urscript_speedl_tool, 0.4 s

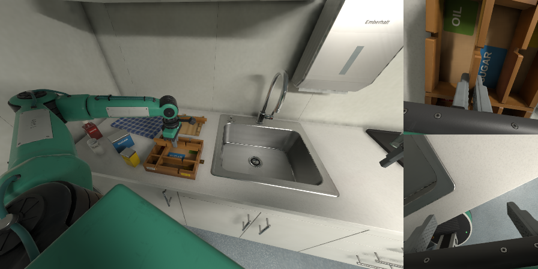R 610 340 213, 0 100 0, 87 0 -49, 110. L -129 483 458, 0 100 1, -20 1 -98, 7. Base. Camera 558, 0 68 74, 100 0 0

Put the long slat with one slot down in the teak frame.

speedl(in_tool([0.000, 0.000, 0.000, 0.00, 0.00, 0.00]), a=5) # right
rq_move(0) # right
speedl(in_tool([0.000, -0.001, 0.066, 0.00, 0.00, 0.00]), a=5) # left
rq_move(254) # left
set_base([0.000, 0.000, 0.000])
